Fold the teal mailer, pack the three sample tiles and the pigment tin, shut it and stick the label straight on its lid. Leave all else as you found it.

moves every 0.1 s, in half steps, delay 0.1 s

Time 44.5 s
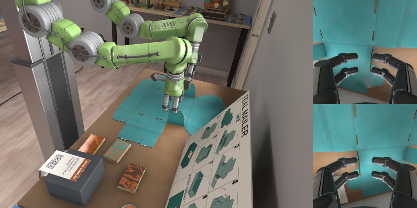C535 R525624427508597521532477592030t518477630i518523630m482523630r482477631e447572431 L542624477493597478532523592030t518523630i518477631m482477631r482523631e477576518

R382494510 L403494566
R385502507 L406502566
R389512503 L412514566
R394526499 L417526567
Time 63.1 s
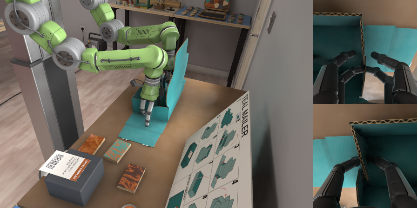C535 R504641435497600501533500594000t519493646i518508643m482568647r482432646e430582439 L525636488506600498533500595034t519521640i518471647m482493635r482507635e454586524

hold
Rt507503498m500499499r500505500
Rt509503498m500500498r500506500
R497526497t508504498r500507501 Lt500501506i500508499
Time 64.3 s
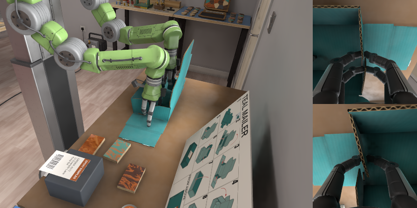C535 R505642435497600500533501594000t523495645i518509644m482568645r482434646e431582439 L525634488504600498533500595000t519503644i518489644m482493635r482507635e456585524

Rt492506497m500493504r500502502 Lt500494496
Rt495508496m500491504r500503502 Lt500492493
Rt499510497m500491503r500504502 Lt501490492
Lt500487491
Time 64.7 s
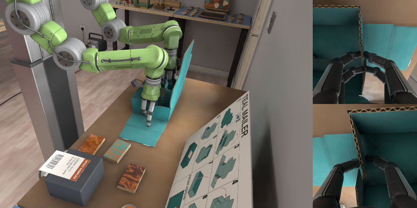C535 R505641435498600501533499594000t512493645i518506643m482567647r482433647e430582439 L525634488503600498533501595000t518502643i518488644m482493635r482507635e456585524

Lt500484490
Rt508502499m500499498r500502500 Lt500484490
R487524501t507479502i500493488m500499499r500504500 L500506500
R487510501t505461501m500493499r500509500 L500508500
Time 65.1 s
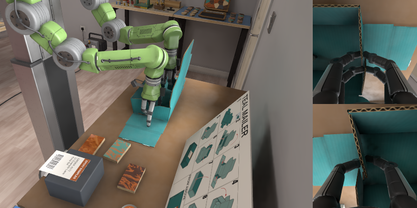C535 R505641435498600501533500594000t513495645i518507643m482566647r482433647e430582439 L525634488503600498533501595000t519501642i518487644m482493635r482507635e456585524

R487498501i500494489m500488501r500513501 L499510501501500501500t500486491i500515494
R492494500m500486501r500514501 L499510501
Rm500487501r500513501
R500496500m500488500r500511500
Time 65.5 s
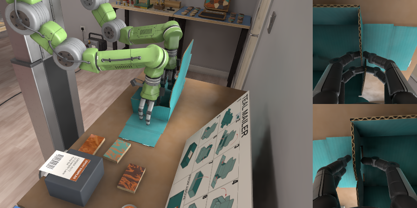C535 R504641435496600501533500594026t519458647i518500631m482557647r482444647e430582439 L525635488503600498533501595000t519500642i518487644m482493635r482507635e456585524

R500484500m500489498r500511497
R500444500m500489494r500511493
R495412494500502500500m500488487r500512487e501468499 Le501504499
R490408477503510497500t500510498i500521501m500489500r500511501e495466491 Le501506499
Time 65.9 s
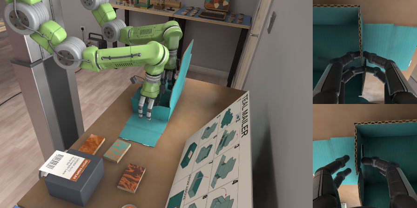C535 R504636435495600501533500594028t519456646i518500631m482543645r482458644e430580439 L525635488503600498533501595000t519500642i518487644m482493635r482507635e456585524

R480428454507520493500t500502498i500535504m500504504r500496504
R471456426512534489500t500506493i500532503m500499496r500500496
R463478409516544485500t500503490r500501491 L500508500503500503500
R460490399516550482500m500496491 L504502499505500512500
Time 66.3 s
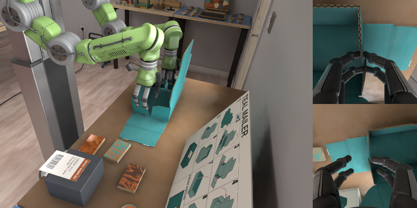C535 R500620426502600507546493589050t519461644i518527634m482538643r482463643e426576436 L525635488503600498533501595000t519500642i518487644m482493635r482507635e456586524

R457494399516550482500 L510496499507500520500
R461500406516550482500 L516490497510500529500
R466518420516548482500 L520484495511500536500
R473552441511536485500 L522482494512500537500
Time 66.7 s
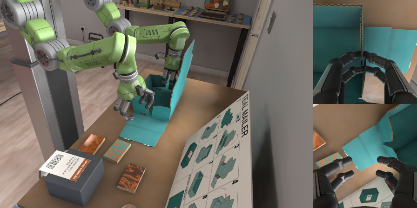C535 R492619405519597516572475564054t519465635i518535634m482534634r482466634e417581432 L527634488490599503533501594000t519501642i518487644m482493635r482507635e465581520

R480578457508524488500t500501499 L519484494511500533500
R487584477505518490500 L513488496509500525500
R495572494503514492500 L507492499506500516500
R502540514 L501496501
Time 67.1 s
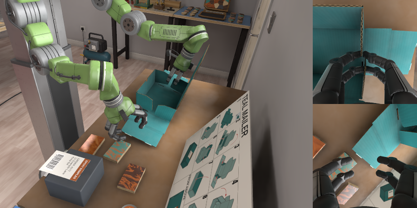C535 R488632394532593519581463545054t519465634i518535634m482534634r482466634e411586434 L530630486467594510533501594000t519500642i518487644m482493635r482507635e481570513

R509510527
R512496535
R512492535497498500500
R513482532497494503500 L497500503499498499500
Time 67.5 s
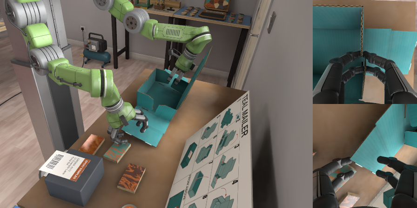C535 R490637399534592518582461542053t519466634i518535634m482534634r482466634e409587436 L531630486464593512533501594000t519500642i518487644m482493635r482507635e483568512

R513468532495486507500 L493504504496498493500
R515450540495476510500 L487510506494500481500
R517436552494470511500 L480514507491500473500
R521432565491466511500 L475518509489500467500
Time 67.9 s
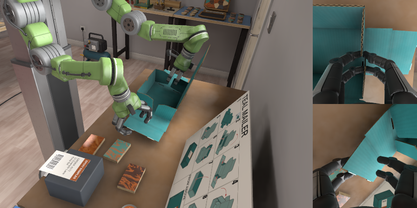C535 R493631406529594518579466552053t519466634i518535634m482534634r482465634e411586436 L530631486471595509532501595000t519500642i518487644m482493635r482507635e478572514

R523436576491462511500 L475520509489500464500
R524444586494462508500t500501499 L477522507490500466500
R526452595498462504500 L483520505490500471500
R526466600500464503500 L487514504494500484500
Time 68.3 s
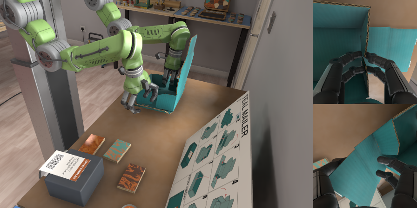C535 R497618421517597517565476572055t518464635i518535634m482534634r482465634e418581435 L527634488496600501532500595000t519501642i518487644m482493635r482508636e461584521

R525482599501466501500t500504499 L491512502
R525496593503470500500t500505498
R518502562503476500500
R497496484501480501500t500503499
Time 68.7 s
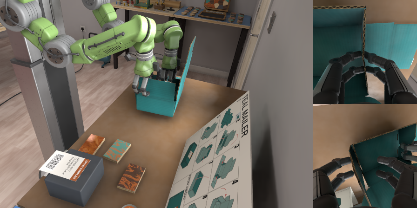C535 R503613442512597520545477586054t518465634i518535634m482534634r482465634e424579438 L526635488503600498532501595000t518500642i518487644m482493635r482508635e456586523

R476490414503480500500
R469490382503484500500
R471492378501488499500
R472496380
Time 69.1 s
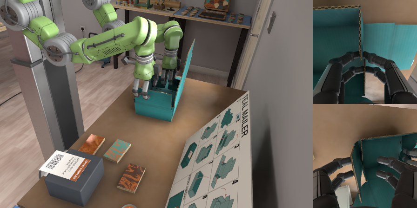C535 R500612430508597523532475591051t518468633i518535634m482534634r482465634e424576435 L526635488503600498532501595000t519499641i518486644m482493634r482507635e456586523

R475504380500498500500t500498501
R475518380503500500500
R474538388504500499500
R478564407504500499500
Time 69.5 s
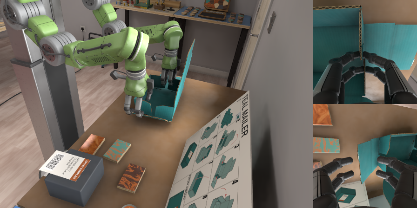C535 R495613404508596526529473592053t518466634i518535634m482534634r482465634e426572427 L526635488503600498532501595000t519499641i518486644m482493634r482507635e456586523

R482574430504502499500
R489546464
R495514488499502499500
hold
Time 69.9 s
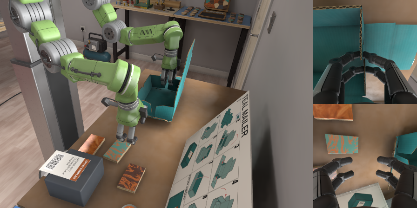C535 R492626389509595530529469590053t518466634i518535634m482534634r482465634e428575420 L526635488503600498532501595000t519500641i518486644m482493634r482507635e456586524

hold
hold
hold
R497498503
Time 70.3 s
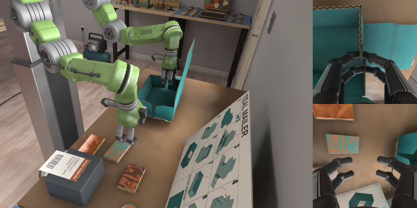C535 R492626389509595529529469591053t518466634i518535634m482534634r482465634e427575420 L526635488503600498532501595000t519499641i518486644m482493634r482507635e456586523

R496498504
R497498503
hold
hold
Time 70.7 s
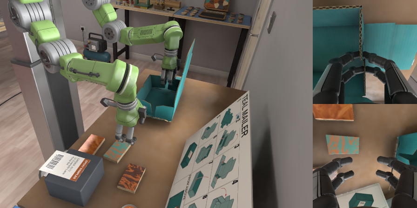C535 R491626389509595529529469591053t518466634i518535634m482534634r482465634e427576421 L526635488503600498532501595000t519499641i518486644m482493634r482507635e456586523

R516524515500496500500
R532544530500492500500
R536532549503494497500
R528508564507498496500
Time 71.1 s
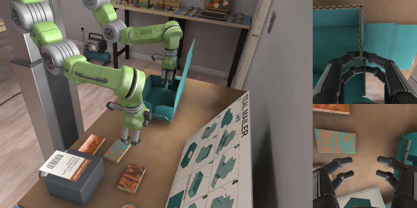C535 R495631393508595530526469591053t518466634i518535634m482534634r482465634e429577421 L526635488503600498532501595000t519499641i518486644m482493634r482507635e456586523

R522494575509500498500
R520488579510500496500i500499500
R520478579512500495500
R521472580514500495500
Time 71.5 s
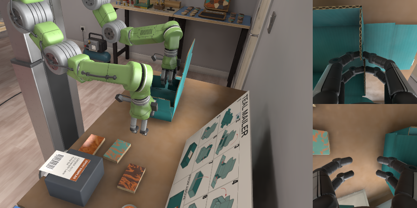C535 R501630409510593536525462589053t518466634i518534634m482534634r482465634e428579425 L526635488503600498532501595000t519499641i518486644m482493634r482507635e456586523

R523474579514500495500
R522482578513500496500
R518496570510500496500i500501500
R517508563507500499500m500501500
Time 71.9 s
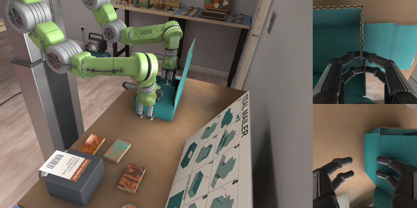C535 R505625426513589544524454585051t518466634i518533634m482533634r482465634e428580429 L526635488503600498532501595000t519500641i518486644m482493634r482507635e456586523

R513516553i500502500m500502500
R512516546500500500500
R515512540494500500500i500505502m500505502
R518508535489500502500i500506502m500506502
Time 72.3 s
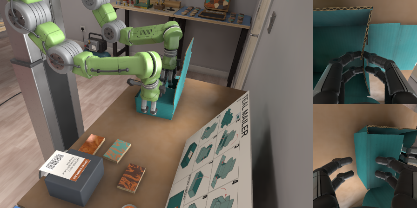C535 R508628436513588546524452584050t518466634i518532632m482532632r482465634e428581432 L526635488503600498532500595000t519500642i518486644m482493635r482508635e456586524

R513504520i500505502
Rm500503501
hold
hold
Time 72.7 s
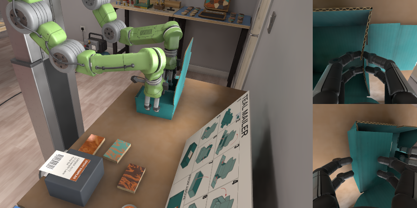C535 R511628439512590542524456586054t518466634i518536634m482536634r482465634e429581433 L526635488503600498532501595000t518500641i518486644m482493635r482508635e456586524

R511502498477502486500
R523502495453504472500i500501501m500499500
R524500497443506460500i500499501m500498500
R521500497440506452500i500498501
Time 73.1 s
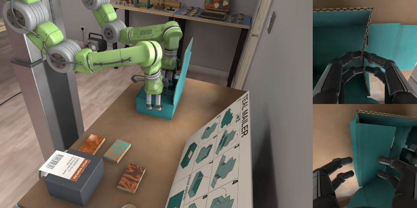C535 R514628438525594523521471594056t518466634i518538634m482537634r482465634e426583436 L526635488503600498532501595000t518500641i518486644m482493635r482508635e456586524

R514498498440500446500i500497501
R508498500442488448500i500496501
R501504501443472460500i500496500m500499499
R497510503443460476500
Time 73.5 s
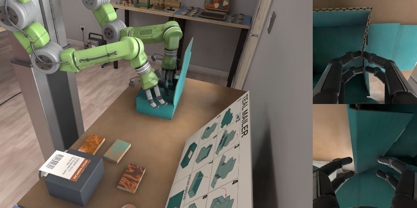C535 R518627438557581488512506599054t518466634i518536634m482535634r482465634e408588441 L526635488503600498532501595000t518499641i518486644m482493635r482508635e456586524

R493516501448450496500i500497500
R492518500453444513500i500497500
R489516494457442530500
R488514489463440542500i500497500
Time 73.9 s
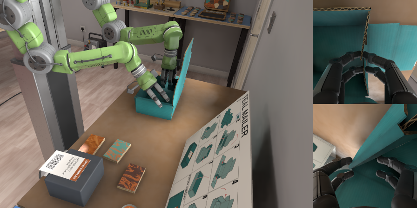C535 R517630439562576484475539589053t518465634i518535634m482534633r482465634e401588440 L526635488503600498532501595000t518499641i518486644m482493634r482507635e456586524

R488512487468440545500i500497499
R488510487474444543500
R486510488474450531500t499507498
R488510489474458516500t499512497i500495500
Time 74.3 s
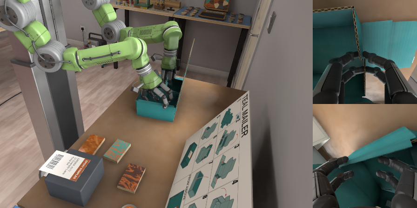C535 R515631437544589489434540564065t520455637i518536633m482534633r482465634e411586441 L525635488503600498532501595000t519499641i518486644m482494634r482507634e456586524

R492504491474478486500t499517495
R495498491475494461500t498521494i500495500
R490494495473496449500t498523492
R489496502468488453500t498518492i500494502
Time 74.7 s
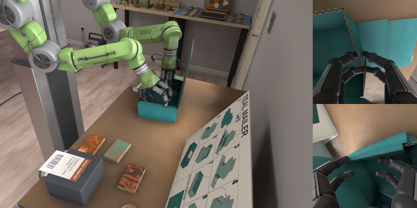C535 R516629436557580480438558553056t519464635i518535633m482534633r482465634e406587441 L525635488503600498532501595000t519499642i518486645m482494634r482507634e456586524

R493504507469482477500i500496501
R498510507469480501500t500496502
R500520503480486507500t500492504i500501501
R500528500t501492504i500502501
